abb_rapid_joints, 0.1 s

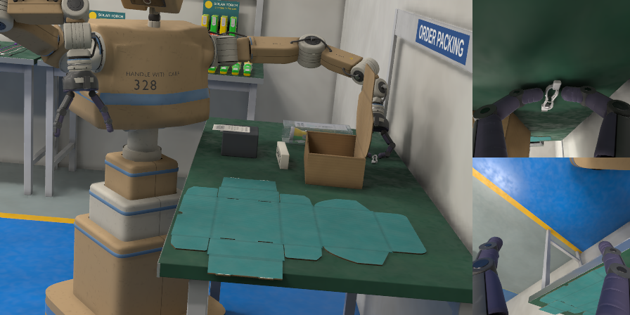R joints 153 63 -122 133 -84 21 66, 330 -373 912, 20 0 -98, 0 100 0, 126, tips 0 -74 146, 0 74 147. L joints 108 61 -128 49 -47 41 -34, 499 566 781, 40 -30 -87, 62 79 2, 21, tips 0 20 129, 0 -17 130. Torso joints 353. Base. Camera 1968 -1189 1347, -75 61 -26, 61 79 8
T_ROB_R: MoveAbsJ [152.7,62.8,-122.4,133.0,-83.9,21.1,65.6], vmax, fine, tool0;
T_ROB_R: g_MoveTo 126.1;
T_ROB_R: Set_thumb [0.0,-74.4,146.1];
T_ROB_R: Set_index [0.0,73.7,146.7];
T_ROB_L: MoveAbsJ [107.9,61.2,-128.1,49.5,-46.5,41.4,-34.3], vmax, fine, tool0;
T_ROB_L: g_MoveTo 21.0;
T_ROB_L: Set_thumb [0.0,20.2,129.4];
T_ROB_L: Set_index [0.0,-17.4,129.9];
Set_torso [353.4];
Set_base [0.0,0.0,0.0];

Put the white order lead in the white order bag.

T_ROB_L: MoveAbsJ [108.2,61.2,-128.1,49.5,-46.8,41.4,-34.3], vmax, fine, tool0;
T_ROB_L: g_MoveTo 5.6;
T_ROB_L: Set_thumb [0.0,17.7,128.6];
T_ROB_L: Set_index [0.0,-14.4,128.5];
Set_base [0.0,0.1,0.0];
